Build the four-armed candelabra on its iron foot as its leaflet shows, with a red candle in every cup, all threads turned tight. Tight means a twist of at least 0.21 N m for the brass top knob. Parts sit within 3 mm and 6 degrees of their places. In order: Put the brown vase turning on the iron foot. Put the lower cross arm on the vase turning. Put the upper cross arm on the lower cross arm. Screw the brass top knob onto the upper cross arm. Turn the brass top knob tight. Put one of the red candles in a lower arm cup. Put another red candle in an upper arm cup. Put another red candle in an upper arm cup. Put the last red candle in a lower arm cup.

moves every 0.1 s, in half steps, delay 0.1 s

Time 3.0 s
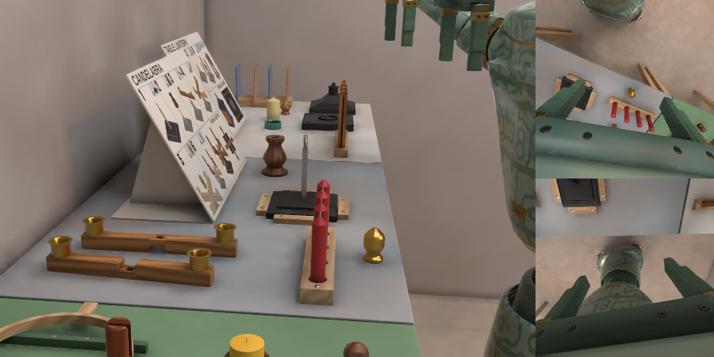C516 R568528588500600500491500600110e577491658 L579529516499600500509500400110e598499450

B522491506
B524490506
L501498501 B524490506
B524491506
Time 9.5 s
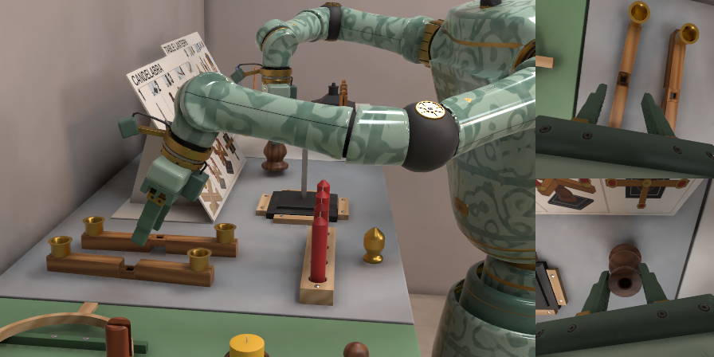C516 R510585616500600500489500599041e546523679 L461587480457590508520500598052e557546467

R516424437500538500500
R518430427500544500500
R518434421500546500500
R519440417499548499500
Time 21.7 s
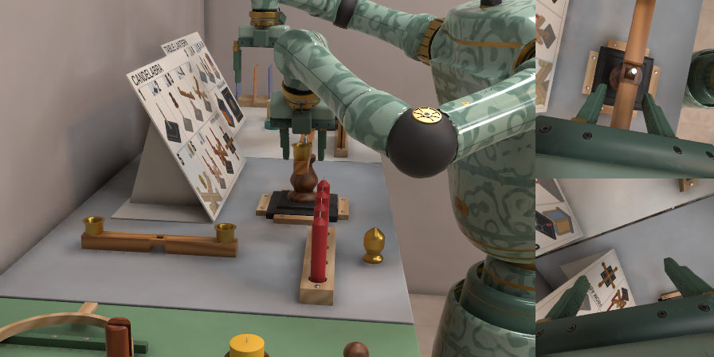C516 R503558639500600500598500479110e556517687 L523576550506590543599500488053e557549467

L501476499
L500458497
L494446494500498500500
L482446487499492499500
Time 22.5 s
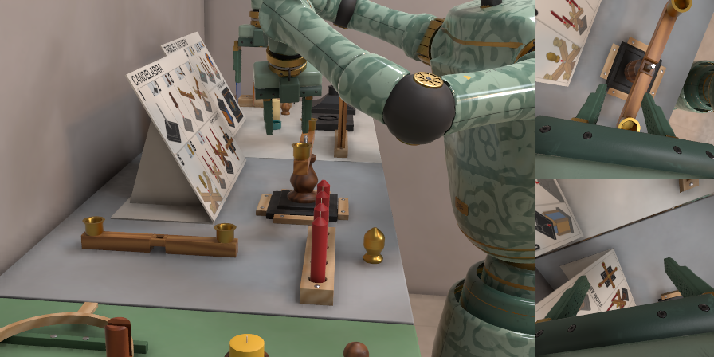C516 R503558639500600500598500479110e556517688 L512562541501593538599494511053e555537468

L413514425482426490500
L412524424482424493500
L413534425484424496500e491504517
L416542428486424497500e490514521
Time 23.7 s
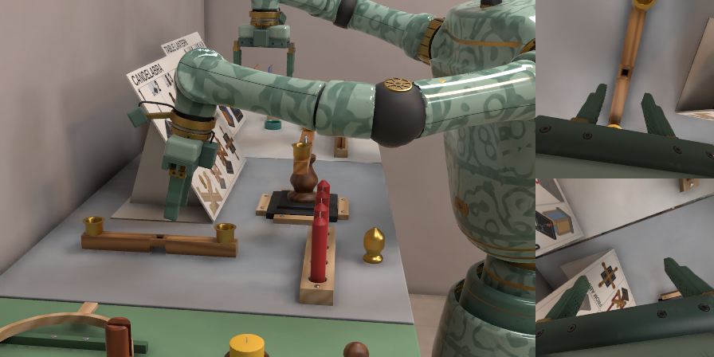C516 R503558639500600500598500479110e556516688 L469588504479598503512499599053e549541479

hold
hold
hold
hold
L504518499
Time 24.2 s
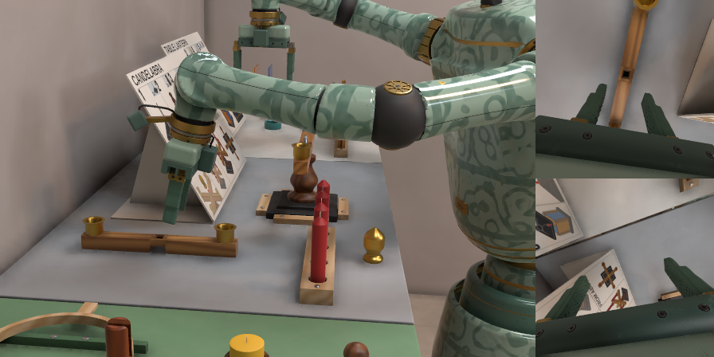C516 R503558639500600500598500479110e556516688 L468589504478597503512500599053e549542480

L507538499
L507552499
L503550500
L501542499
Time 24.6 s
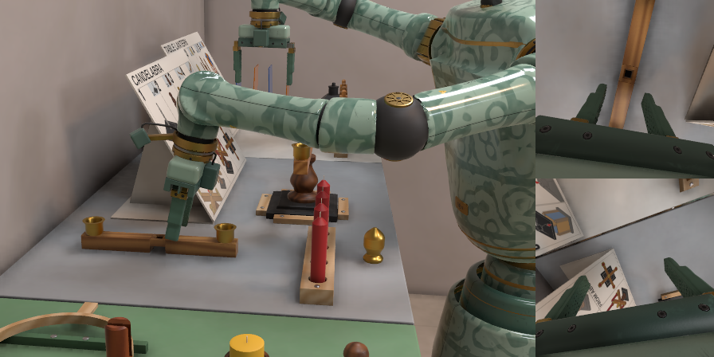C516 R503558639500600500598500479110e556517688 L469597504478598503512500599053e550546479

L501532499
L500518500
hold
hold
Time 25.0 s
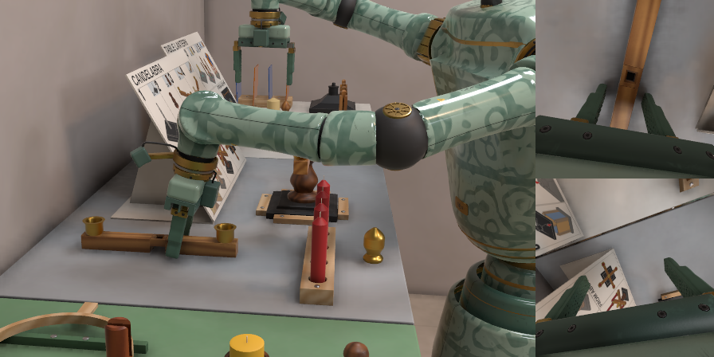C516 R503558639500600500598500479110e556517688 L469603504478597503512499599053e551550480

L503498500500500500460
L501498499500500500460
L501498499500500500465
hold
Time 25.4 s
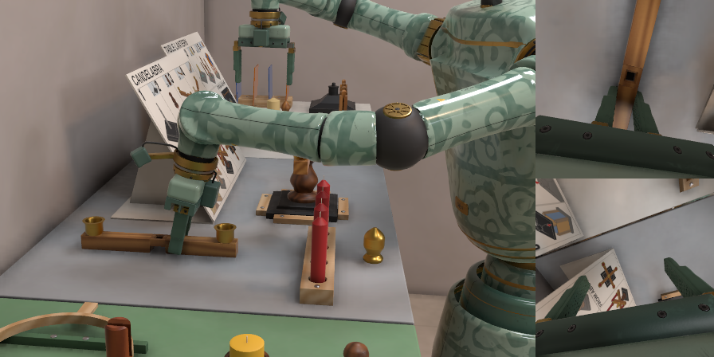C516 R503558639500600500598500479110e556516688 L469603504478597503512499599024e551550480

L500494500
L501478501
L504454501
L511428503
L520408503
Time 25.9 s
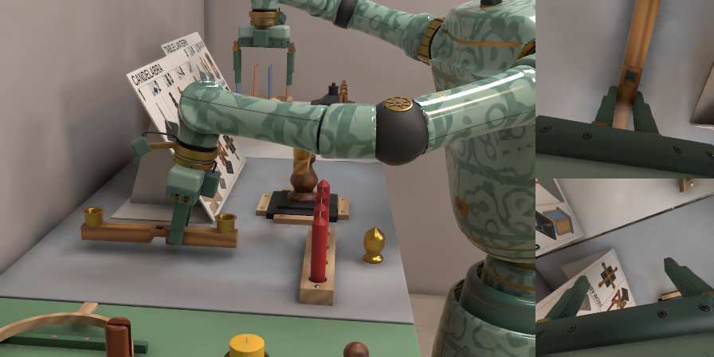C516 R503558639500600500598500479110e556517688 L470597504478597503512500599024e551547479

L534400509
L547404513
L558410519
L568418526
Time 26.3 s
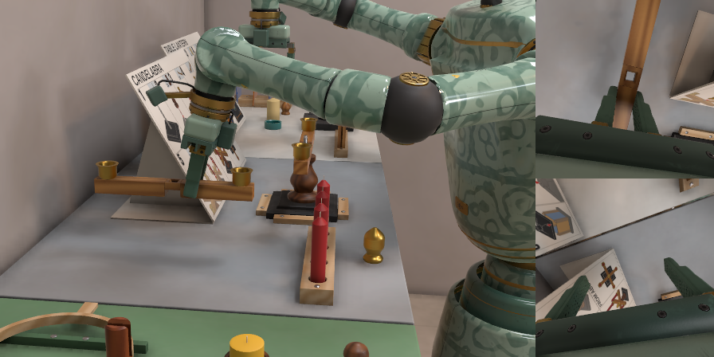C516 R503558639500600500598500479110e556516688 L477577506477597503512500599024e553538472

L575428533
L580438539
L586448548499500499500
L586456553
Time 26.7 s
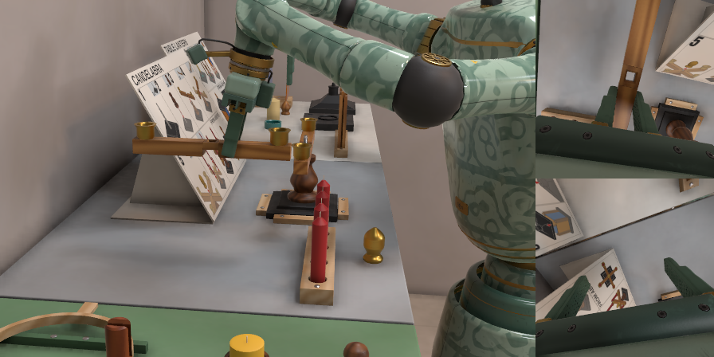C516 R503558639500600500598500479110e556517688 L492563513477597503512500599024e556531465

L584466560
L583472567
L583482573
L578492577
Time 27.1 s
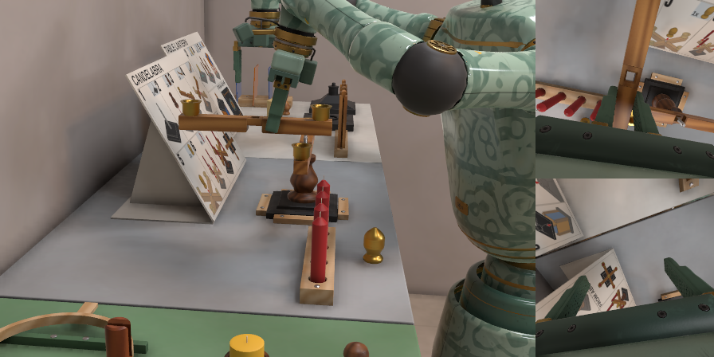C516 R503558639500600500598500479110e556517688 L510557526477597502511500599024e557527465

L571500581
L565506587
L560514587e471498559
L551522584
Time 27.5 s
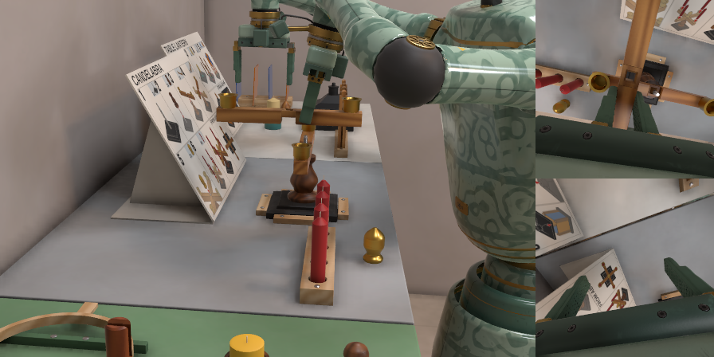C516 R503558639500600500598500479110e556516687 L524558543478597502511500599024e552526473

L537524567
L523522547
L512512524
hold
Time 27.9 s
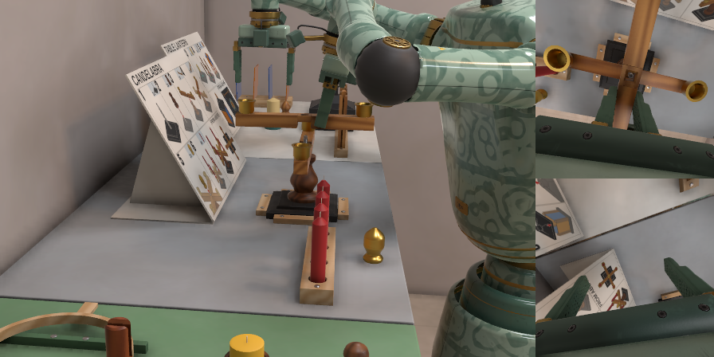C516 R503558639500600500598500479110e556516687 L530563556478598503512500599024e547528484

hold
hold
L501510501
L503522503
L504530501
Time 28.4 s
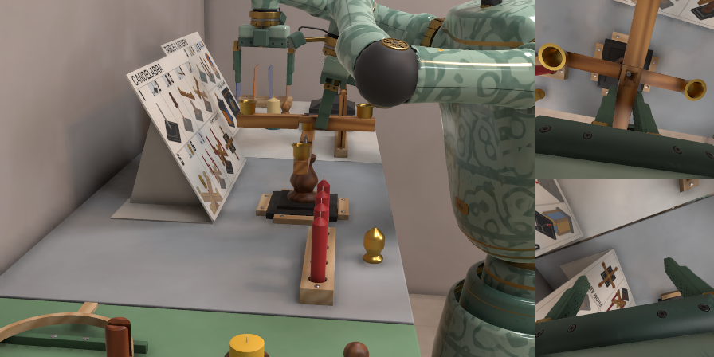C516 R503558639500600500598500479110e556516688 L531563556478597503512500599024e547529484

L503530500
L501532499e501508493
L501536499e503508494
L500534500
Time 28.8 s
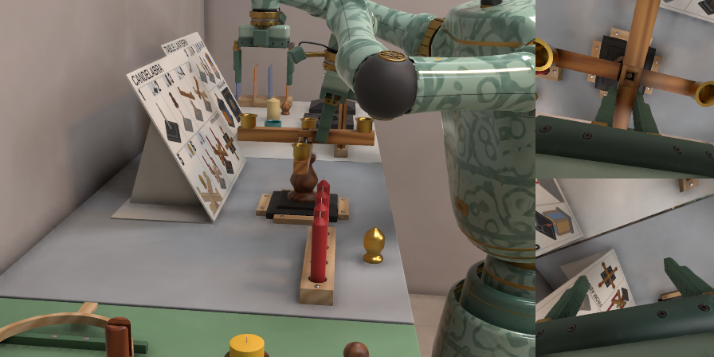C516 R503558639500600500598500479110e556517688 L531570556478598503512500599024e547532484

L501528499
L501518499
hold
hold
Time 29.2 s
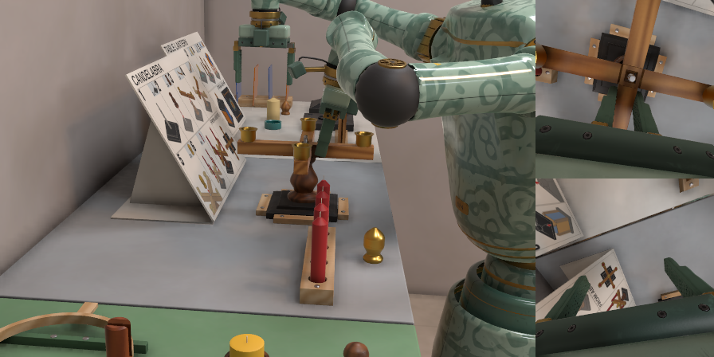C516 R504558639500600500598500479110e556516688 L531576556477597503512499599024e548535483

hold
L500504500499500499529
hold
hold
hold
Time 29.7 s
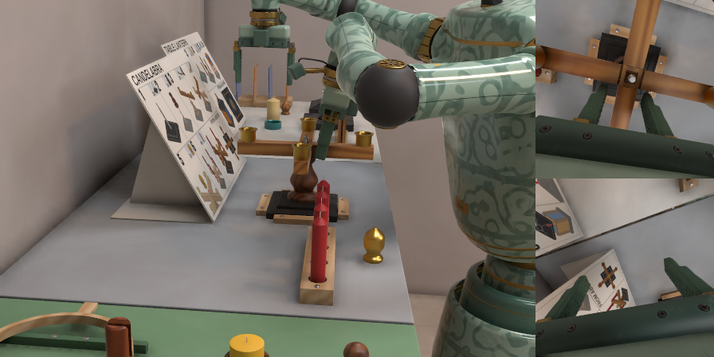C516 R503558639500600500598500479110e556516688 L531577556478597503512500599053e548535483

L503488500
L503470500
L503454497500498500500
L503446492
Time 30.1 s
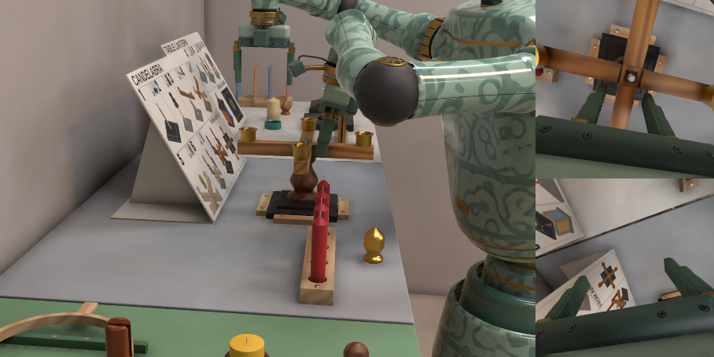C516 R503558639500600500598500479110e556516688 L531574556478597503512500599053e547533483

L509448472503490497500
L515458446503480494500
L522472422506466492506
L527486407506456489500
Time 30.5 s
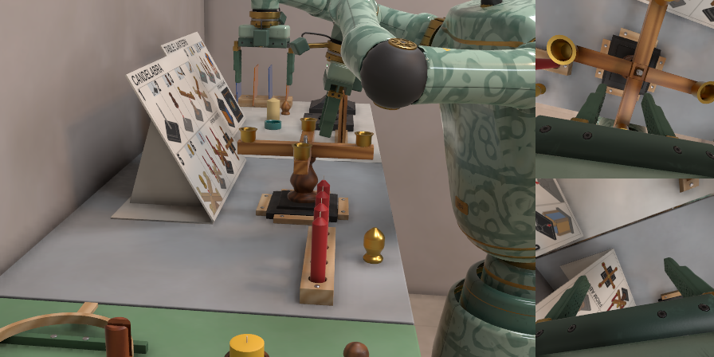C516 R503558639500600500598500479110e556516688 L532564550479598503504498600053e549527478

L528502400506452486500
L529516399506450486500e553534417
L531528400504448487500
L529538401502448487500
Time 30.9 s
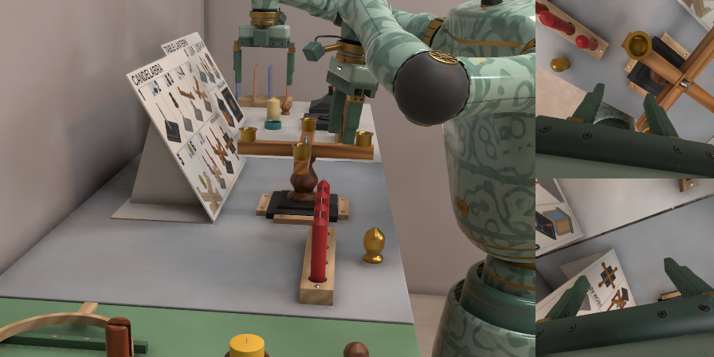C516 R504558639500600500598500479110e556517688 L538564531487599502471494596059e559531461

L528544406502448487500
L527552410502448487500
L525560417499450487500
L524566424497454489500
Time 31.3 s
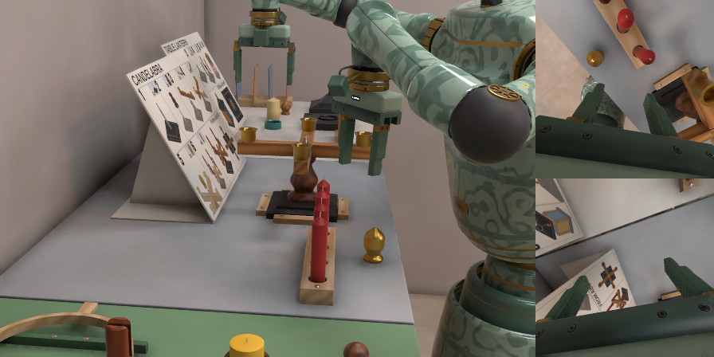C516 R504558639500600500598500479110e556517688 L543573511495600502438496578059e574539447

L518562441497466491500
L512554461499480496500
L507536479
L504516493
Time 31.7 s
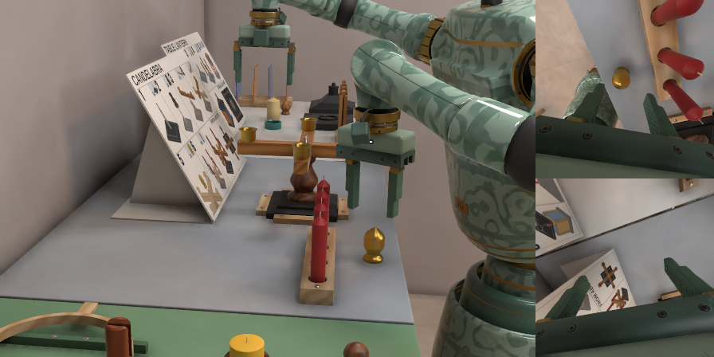C516 R504558639500600500598500479110e556517688 L547586498501600501420501560059e587545440

hold
hold
hold
L503518500499500501500
